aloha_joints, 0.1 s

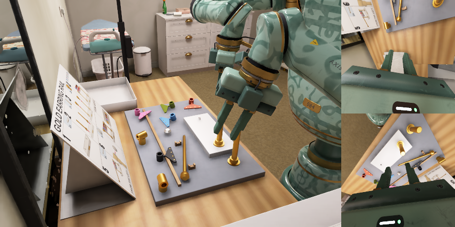R joints 81 38 -82 124 -145 120 -103, 371 -133 1066, 9 -4 -100, 54 84 2, 39. L joints 65 27 -60 110 97 -124 -8, 481 89 1085, 32 -12 -94, -83 45 -34, 27. Torso joints 425. Base. Camera 732 465 1387, -28 -81 -51, -94 34 -2
[1.128, 0.469, -1.040, 1.915, 1.692, -2.162, -0.134, 0.24, 1.407, 0.658, -1.437, 2.169, -2.526, 2.093, -1.796, 0.35, 0.425, 0.000, 0.000, 0.000]

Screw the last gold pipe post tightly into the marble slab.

[1.130, 0.471, -1.041, 1.915, 1.694, -2.163, -0.132, 0.24, 1.432, 0.482, -1.525, 2.045, -2.435, 1.980, -2.141, 0.35, 0.425, 0.000, 0.000, 0.000]
